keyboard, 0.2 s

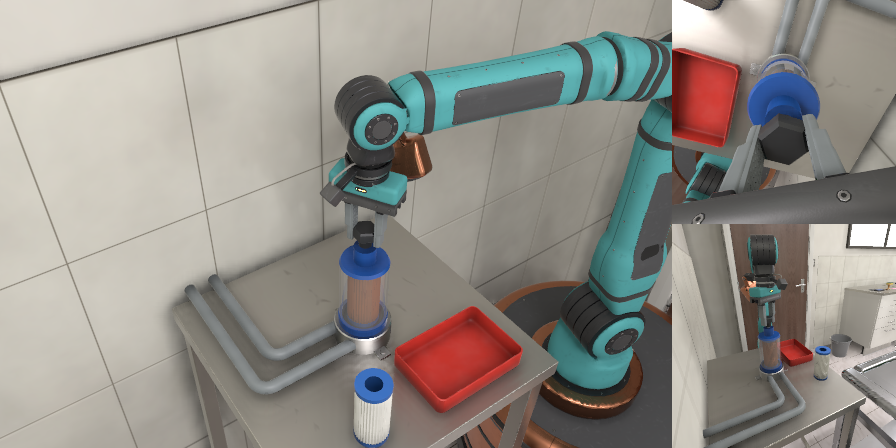R 44 687 779, 0 100 0, -90 -1 44, 35. Camera 928, 0 65 76, 100 0 0

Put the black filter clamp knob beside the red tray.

> q14 x10
